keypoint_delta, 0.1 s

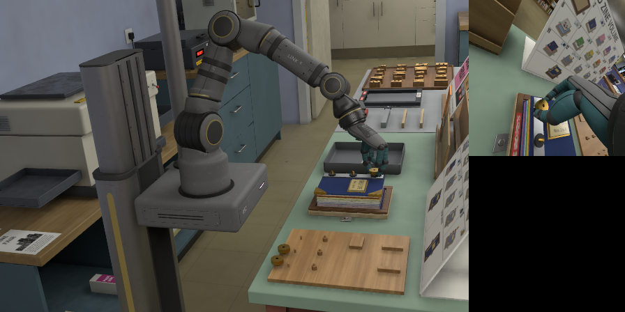R 277 518 1245, -1 100 0, 60 1 -80, 9, tips 14 24 104, 13 54 105, 5 38 53. Base. Camera 588, -3 34 94, 99 10 0

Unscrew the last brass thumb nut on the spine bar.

R498499501501500484502500514t499513496i502486495m500500500 B500500500
